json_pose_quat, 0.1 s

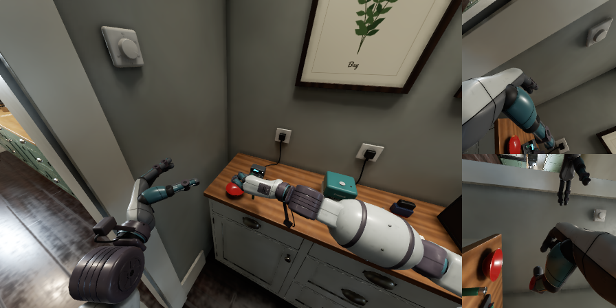R 647 -242 167, 92 -6 -38, 20 92 34, 25, tips 24 27 133, 25 90 135, 8 54 93. L 585 9 311, 49 -87 8, -87 -49 4, 119, tips 21 13 152, 30 -130 154, 6 -130 154. Camera 194 -28 607, 80 -26 -54, -31 -95 0
{"right": {"position": [0.647, -0.242, 0.167], "rotation": [0.550, 0.184, 0.810, 0.085], "gripper": 0.025, "thumb": [0.024, 0.027, 0.133], "index": [0.025, 0.090, 0.135], "middle": [0.008, 0.054, 0.093]}, "left": {"position": [0.585, 0.009, 0.311], "rotation": [0.381, 0.592, -0.331, 0.628], "gripper": 0.119, "thumb": [0.021, 0.013, 0.152], "index": [0.030, -0.130, 0.154], "middle": [0.006, -0.130, 0.154]}}

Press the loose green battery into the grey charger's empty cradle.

{"right": {"position": [0.657, -0.263, 0.165], "rotation": [0.584, 0.162, 0.795, 0.001], "index": [0.024, 0.090, 0.135]}, "left": {"position": [0.585, 0.010, 0.311]}}
